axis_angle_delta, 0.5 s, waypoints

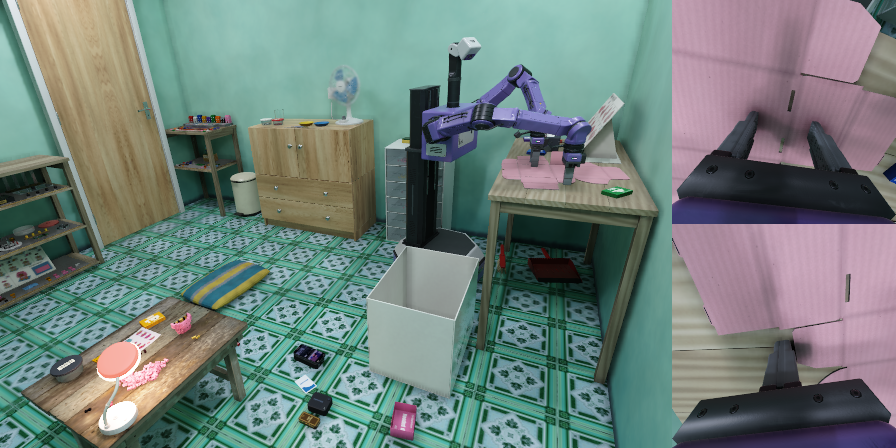R 639 -222 431, 1 0 -100, -32 95 -1, 0. L 456 13 434, 0 0 -100, -32 95 0, 70. Base. Camera 871 -1907 950, -60 69 -40, 77 64 -7

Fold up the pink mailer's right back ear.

right position: -0.2 1.0 0.9; rotation: 0.93 0.37 -0.01 8.6; gripper: 0.0
left position: 0.1 0.0 -0.8; rotation: 0.39 0.66 0.64 0.2; gripper: 7.0
base: 0.0 0.0 0.0
